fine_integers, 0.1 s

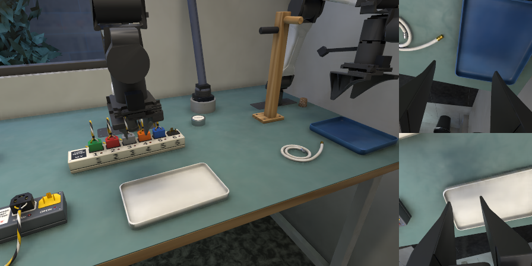R 358 -313 923, -1 4 -100, 0 100 4, 37. L 383 269 936, 9 -8 -99, 3 100 -8, 75. Camera 847 -369 1156, -83 34 -45, 39 92 -1
35763,-31315,92339,6,-31330,-623,3731,38332,26919,93635,381,30528,-1187,7500

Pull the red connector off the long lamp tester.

33192,-32587,92098,141,-31495,-610,3731,37757,23740,94205,1604,29596,-1858,7500
